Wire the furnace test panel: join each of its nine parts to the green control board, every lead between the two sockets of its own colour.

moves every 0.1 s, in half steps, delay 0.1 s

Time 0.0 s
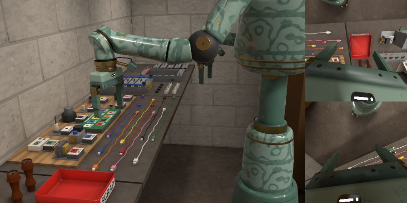C518 R561599638500600500453500412110e629547614 L465584493501600500453501412110e536533482

hold
Re507498522
Re518492555
Re521486575
Re518478582
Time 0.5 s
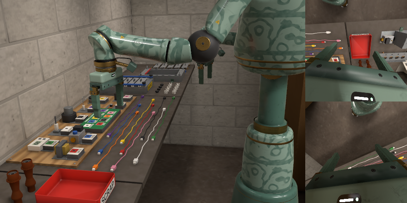C518 R560599638500600500453500412110e632546624 L465584493501600500453501412110e535533482

R503498501e513472585
R503498501e508468584
R503500501e500464579
Re495458575
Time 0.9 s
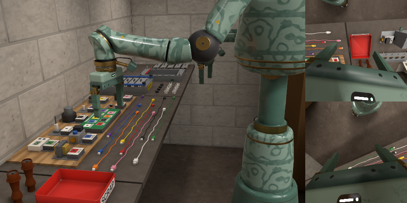C518 R561598638500600500454500411110e634541637 L465584493501600500453501412110e535533482

Re489456570
R501498502e486454565
Re481452558
R501498502e477452552
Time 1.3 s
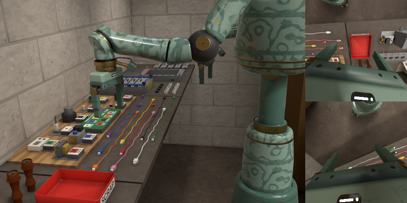C518 R561598638499600500454500411110e630529656 L465584493501600500453501412110e535533482

R501500502499502498500e475454546
Re473454542
Re472452538
R501494502498500501460e473454532 L504496502500500500460
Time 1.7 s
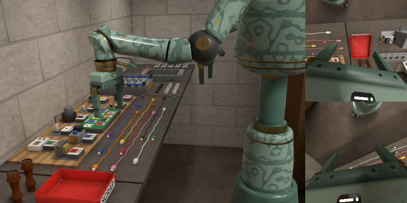C518 R561599638500600500453500412110e625521663 L465584493501600500453501412110e535533482

R506480508500496500460e480446538 L514482514500504500460
R508460519501490497460 L526468531497510499460
R512444526499476496460 L537456548494526499460
R514432532500462493467 L545446557493540497460
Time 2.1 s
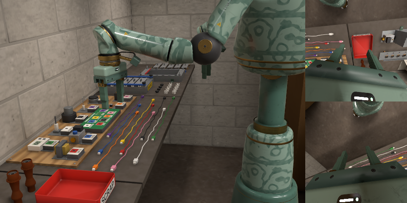C518 R562593640501600500459501409041e623513669 L469579497501600499448499415053e537535483

R516428530502456492500 L549442559492548496486e512508521
R514428532503454491500 L546442558492550498500e494492484
R514428532502452489500 L543440560492550498500e468466437
R513428530502452489500 L544442559491552497500e439436416
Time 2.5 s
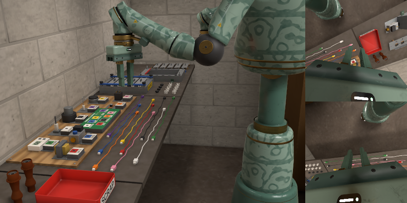C518 R566575649507600504496504400023e626501676 L480564513499600492418495443023e537534481

R514426532502454492500 L548444557491552494500e426416425
R515426533502454492500 L551444558491550494500e424410455
R515428533502454489500 L552442559492550496500e427410481
R513428534502452489500 L550440560492550496500e430412503
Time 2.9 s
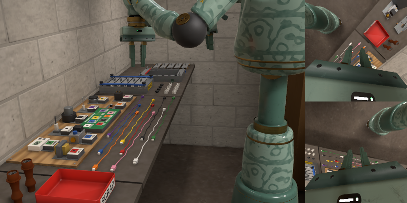C518 R569559656511599509532505405023e629492679 L490552525497599484403493479023e521516471

R513428534502454492500 L548440557492550496500e435414522
R514428532502454492500 L545442557492550496500e441416537
R514428532503454491500 L546440558492550496500e447416550
R512428533503454491500 L547440560492550496500e453416560
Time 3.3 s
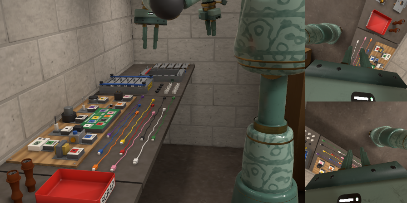C518 R571543663513598516564504423023e632484681 L500539538492598480402495517023e508497478

R512430533502456492500 L546442558491548497500e461414564
R514434532502460492500 L545444557491544497500e469414569
R512442528503472493500 L539450551495530496500e480422559
R509454521501484497500 L531460539498516497500e488436544
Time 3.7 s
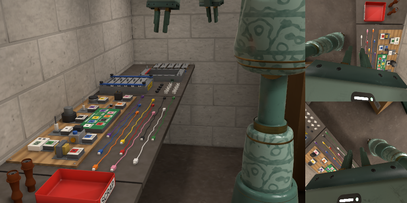C518 R574528671513597522584501445023e636478682 L509528551487597477411499547023e501479492

R504472509 L516476521499508498500e495460525
L505494504e499486510
R499498498
hold
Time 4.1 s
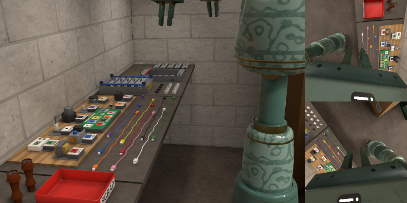C518 R574525672513597522585500448023e637477683 L511525553487597477413500550023e501474496

hold
R503504501 L501502502
R503510501e497506499 L501508502e500496500
R502516499e497512499 L502514499e500494500
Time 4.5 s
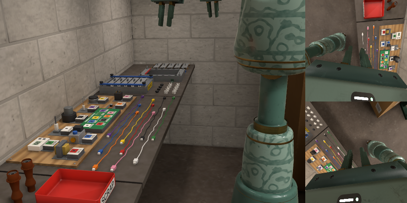C518 R575526672513597522585500447023e637477683 L511526553487597477413500550023e501474496

R499520498e497518499 L502520499e497502499
R499526498500500500500e498524501 L500528500e500510500
R500534500e498532501 L500534500e500516500
R502540499e498540501 L500538500e500522500
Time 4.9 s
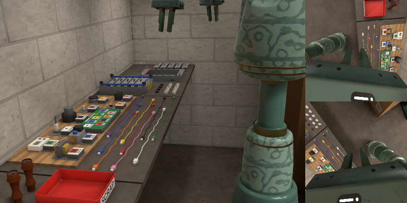C518 R574532672513597522585500448023e636483683 L511532553487597477413500549023e500476496

R502544499e500544500 L500544500e500528500
R502550499e500544500 L502550499e500534500
R500556500e500546500 L500554500e500538500
R500550500e500546500 L500550500e500536500
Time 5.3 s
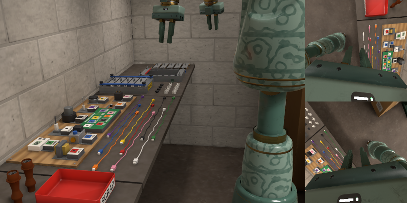C518 R574544672513597522585500447023e637493683 L511543553487597477413500549023e500483496

R500546500e500544500 L500546500e500536500
R502542499e500542500 L502542499e500534500
R502540499e500542500 L502542499e500534500
R500540500e498540501 L502540499e500534500
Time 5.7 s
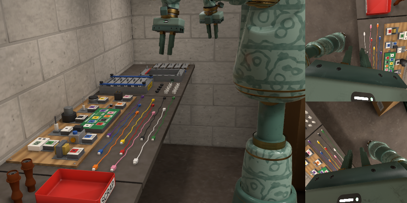C518 R575553672513597522585500447023e637502683 L511554553487597477413500549023e500491496

R500542500e498542501 L502542499e500536500
R500542500e498542501 L500542500e500536500
R502544499e498544501 L500544500e500536500
R502544499e498544501 L500544500e500538500
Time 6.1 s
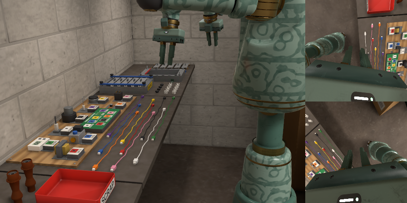C518 R574563672513597522585500447023e636512683 L511563553487597477413500549023e500499497

R502546499e498544501 L502544499e498538501
R500542500e498542501 L501542497e498536501
R500538500e498540501 L500538500e498534501
R502540499e498542501 L500542500e498536501
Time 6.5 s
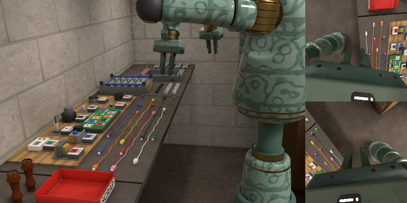C518 R574573672513597522585500447023e636521683 L511573553487597477413500549023e500507497

R502546499e498544501 L502546499e498538501
R500546500e498544501 L500544500e498538501
R500544500e498544501 L500544500e497540502
R500536500e498540501 L500538500e498534501
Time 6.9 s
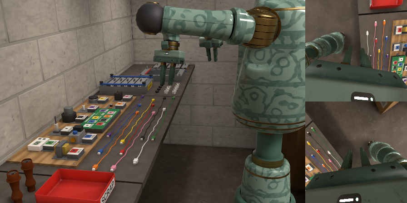C518 R574583672513597522585500448023e636531684 L511583553487597477413500549023e499516497

R502536499e497538502 L500538500e498534501
R502546499e497544502 L502546499e497540502
R500548500e497546502 L500546500e497540502
R500544500e497544502 L500544500e497538502
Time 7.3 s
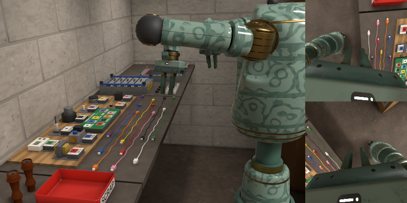C518 R574593672513597522585500447023e636540684 L511593553487597477413500549023e499524498

R502542499e497544502 L502544499e496538501
R501546497e497546502 L502546499e494540502
R499540498499500498500e498540504 L500538500e497534502
R500540500e497540502 L500540500e497532502
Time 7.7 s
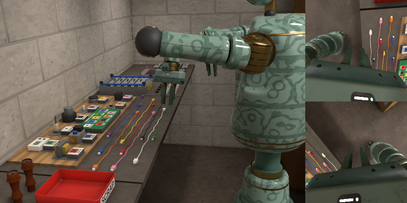C518 R574601672514597522585500448023e636548684 L511601553487597477413500549023e498531498

R500534500500500500500e499536503 L500536500e496530501
R502534499e499536503 L502534499e496532501
R502540499e499542503 L502540499e494534502
R500538500e499538503 L500538500e495530503
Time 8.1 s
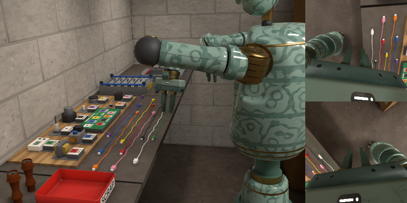C518 R574610672514597522585500448023e635556685 L512610553488597477413500549023e497538499

R500532500e499532503 L500532500e495526503
R502530499e499532503 L502530499e495526503
R502530499e498532504 L502530499e495524503
R500530500e498534504 L502530499e495524503
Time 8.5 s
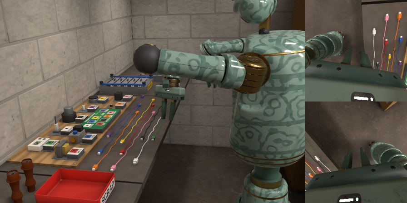C518 R574618672514597522585500448023e635566686 L511618553487597477413500549023e496545500

R500526500e498534504 L500526500e496522501
R502518499e499524503 L500518500e498512501
R502510499e501514502 L502510499e501504502
R502504499 L502504499e500496500
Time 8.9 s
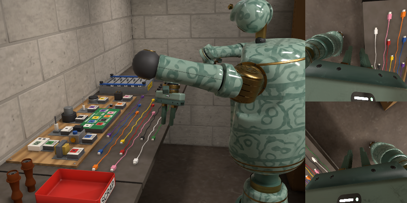C518 R574622672514597522585500448023e635571687 L511622553487597477413500549023e495548500

hold
hold
hold
hold
hold
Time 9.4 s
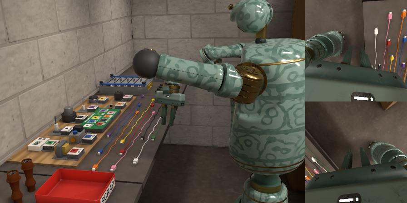C518 R574622672514597522585500448023e635571687 L511622553488597477413500549023e495548501

B501499501
B503498501
B506497502
B508496503
B509495504
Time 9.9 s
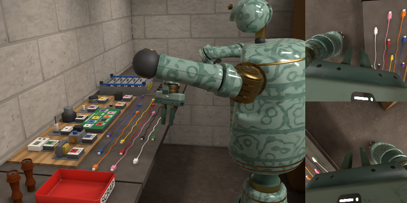C518 R573622673514597522585500448023e633571689 L510622555488597477413500549023e494548502

B511494505
B513492506
B515491506
B517491507
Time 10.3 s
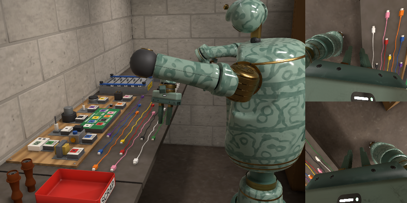C518 R568622678513597522586500449023e627571695 L507622558488597477412500547023e491548506

B519490508
B520489508
B521488509
B523487509
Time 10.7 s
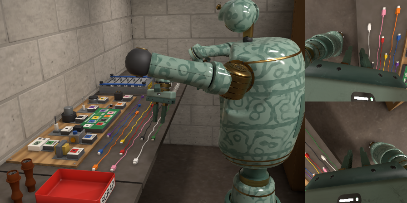C518 R559622685513597522587500451023e618571703 L501622563489597477411500545023e487548511

B525486510
B526486511
B526486511
B527485511
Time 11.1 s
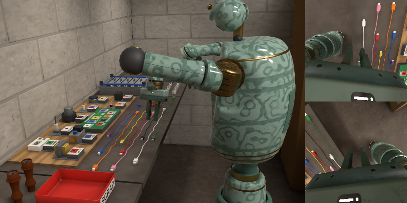C518 R548623694512597523589500454023e605571714 L494623571489597476409500542023e481548517

B528484512
B529484512
B530484512
B530484512
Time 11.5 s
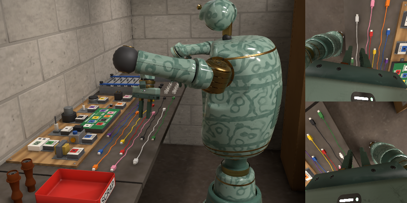C518 R536622702511597523590500457023e595571723 L487622577490597476408500539023e476548523

B530483513
B530483513
B531483512
B531483512
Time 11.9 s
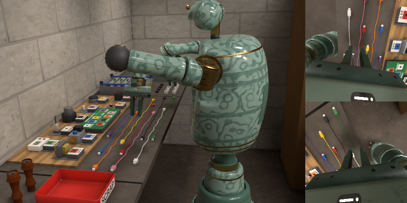C518 R522623712510597523592500461023e580571735 L477623585491597476407500536023e469548530

B530484513
B529484513
B528484512
B529484511
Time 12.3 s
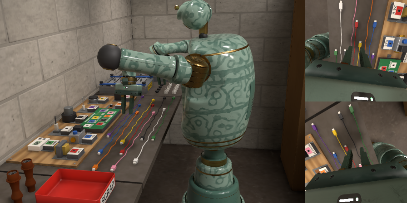C518 R505622722509597524594500465023e560571749 L466623593492597475405500532023e459548539

B528485511
B527485511
B526485511
B524486510
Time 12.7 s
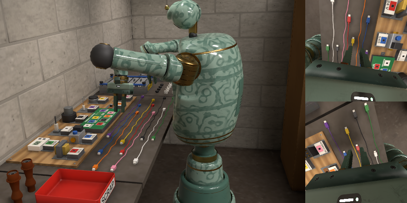C518 R491623730509597524595500468023e545571759 L456623600493597475404500529023e452548546

B523488510
B522488509
B520489508
B518490508
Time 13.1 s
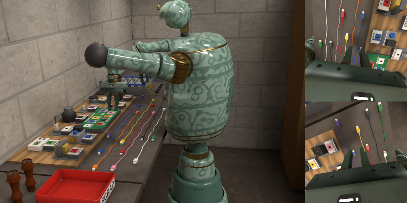C518 R480622736508597525596500471023e533571766 L449623605494597475403500526023e446548550

B517491507
B515491506
B514492506
B512493505
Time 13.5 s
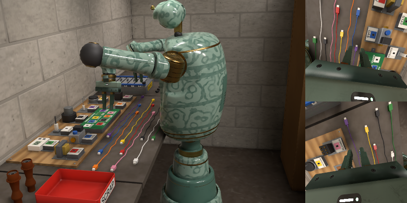C518 R472623739507597525596500473023e527571770 L444623608494597475403500524023e442548553

B510495504
B507496503
B505497502
B504498502
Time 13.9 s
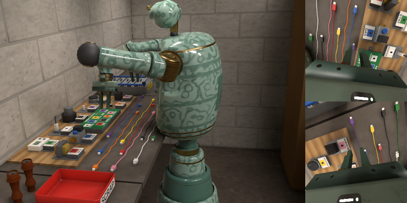C518 R467623742507597525597500474023e520571773 L440623610495597475403500523023e439548555

hold
hold
hold
hold
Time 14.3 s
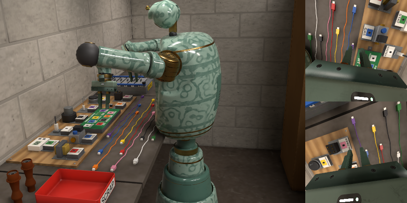C518 R466623742507597525597500474023e520571774 L439623611495597475403500522023e439548555

hold
hold
hold
hold
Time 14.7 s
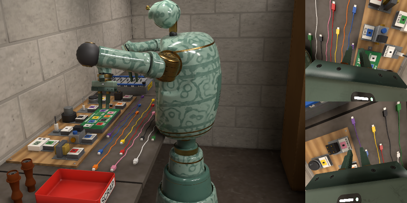C518 R466623742507597525597500474023e520571774 L439623611495597475403500522023e439548555

E502495
E511479
E520461
E524454
E518465
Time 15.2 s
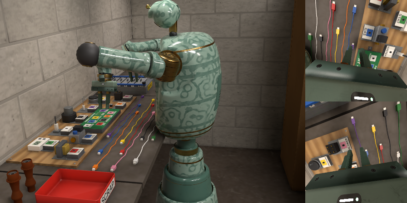C518 R466623742507597525597500474023e520571774 L439623611495597475403500522023e439548555

hold
hold
hold
hold
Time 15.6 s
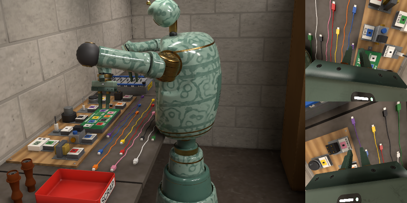C518 R466623742507597525597500474023e520571774 L439623611495597475403500522023e439548555

hold
hold
R496500511514500497500 L504500507486500503500
R491500526529498492500 L506500517471500508500
R500506549541496490500 L509510537459500510500
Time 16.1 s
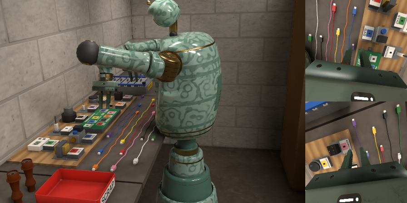C518 R465623745509593535597500475023e516571773 L440623612492593464403500522023e437545565

R515518566547496489500 L514524550453498511500
R530538567549496488500e485496495 L517542552451498512500
R538558556549496488500e474496491 L516560548453500511500
R536570536545496489500e456506486 L508572531459500510500e526580631
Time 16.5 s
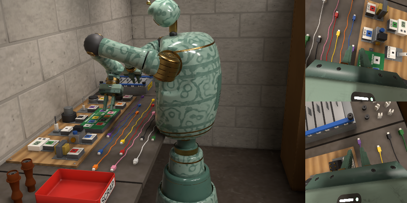C518 R470631759515573566597500477023e511571772 L443632623485573433402500522023e440547603

R527574515537498491500 L503574514465500509500e514600579
R515566503525498493500 L503566504476500505500e506594540
R504552499514498497500 L502552500488500502500e503570516
R504536499 L502536498e500548502
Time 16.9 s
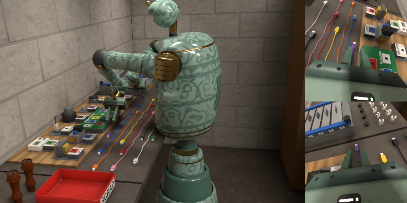C518 R473644761517558579598500479023e503575768 L443645625483558421402501521023e442563615

R504524499500500500500 L502524500e496534493
R502512498 L502512500
R500504498 L500504498500502500500
hold
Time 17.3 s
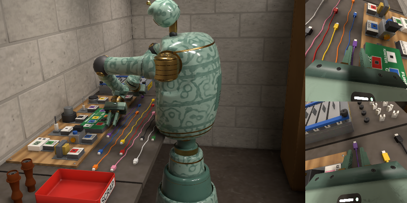C518 R473649761517557580598500479023e501579767 L443649625482557420402500522023e442571614

L502500500
hold
hold
hold
R503504514 L501504485
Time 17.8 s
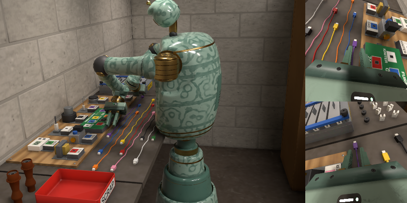C518 R473649761517558580598500479023e501579767 L443650625482557420402500522023e442571615

R504512530 L500512471
R506518538502498500500 L499520464500502500500
R507522537 L497524464
R506522529 L496524470
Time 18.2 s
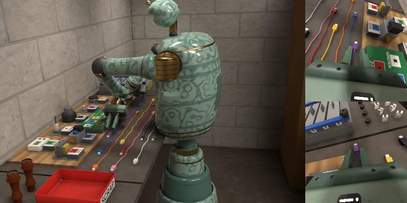C518 R474652767517557580598500479023e507582769 L443653619481557420403500523023e439573609

R504520522 L496520478
R502516510 L498516488
R502512502 L500512498
L500508500
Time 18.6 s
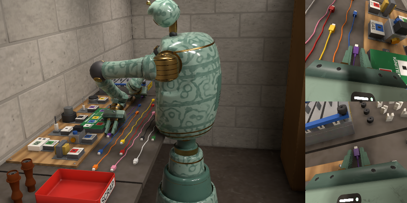C518 R475656771517557581598500479023e508584769 L442657615481557420403500523023e439576608

hold
hold
hold
hold
R500508500498500498477 L500508500502500502477
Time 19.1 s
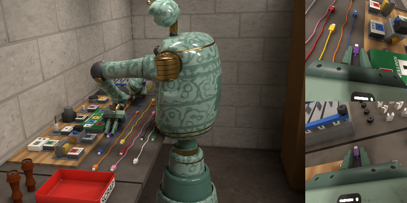C518 R475656771517556581598500479023e508584769 L442657615481557420403501523023e439576608

hold
R502508500
hold
R501494496 L500494502
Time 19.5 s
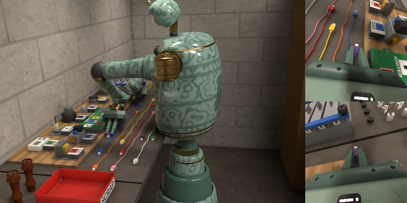C518 R475656771517556581598500480015e508584769 L443657615481557420403500523015e439576608

R500470490 L501474506
R496434482494500501500 L502442512506500499500e494452491
R493406473486500503500 L506416519514500497500e492428481
R485402464475502505500 L504410528525498495500e488424460
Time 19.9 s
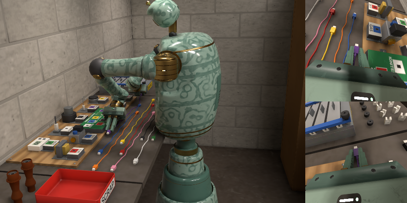C518 R474647768516560579598500480015e511577771 L443648617481560422403500523015e438566606

R471412459461502508500 L499418537537498491500
R458430453453502509500 L495430544545500489500
R446448446451500512500 L490442553549500488500
R432466438451500512500 L484454564549498488500
